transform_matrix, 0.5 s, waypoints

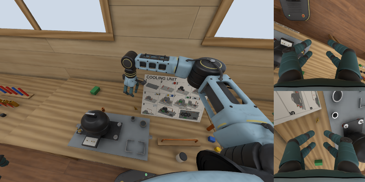R 525 -108 198, 0 0 -100, -73 69 0, 22, tips 19 -19 131, 19 19 131, -19 19 131, -19 -19 131. L 268 405 252, 0 0 -100, 0 100 0, 40, tips 18 28 131, 19 -28 131, -19 -28 131, -19 28 131. Base. Camera 129 -27 624, 67 -20 -72, -28 -96 0
right matrix: -0.687 -0.727 0.001 0.525 -0.727 0.687 0.004 -0.108 -0.004 0.002 -1.000 0.198; gripper: 0.022; thumb: 0.019 -0.019 0.131; index: 0.019 0.019 0.131; middle: -0.019 0.019 0.131; ring: -0.019 -0.019 0.131
left matrix: -1.000 -0.004 -0.002 0.268 -0.004 1.000 0.000 0.405 0.002 0.000 -1.000 0.252; gripper: 0.040; thumb: 0.018 0.028 0.131; index: 0.019 -0.028 0.131; middle: -0.019 -0.028 0.131; ring: -0.019 0.028 0.131
base: 0.000 0.000 0.000

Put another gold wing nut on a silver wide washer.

right matrix: -0.687 -0.727 0.001 0.525 -0.727 0.687 0.000 -0.106 0.000 -0.001 -1.000 0.198; thumb: 0.019 -0.020 0.130; index: 0.019 0.020 0.131; middle: -0.019 0.020 0.131; ring: -0.019 -0.018 0.131
left matrix: -1.000 -0.004 -0.003 0.268 -0.004 1.000 -0.003 0.407 0.003 -0.003 -1.000 0.251
base: -0.006 -0.027 0.000
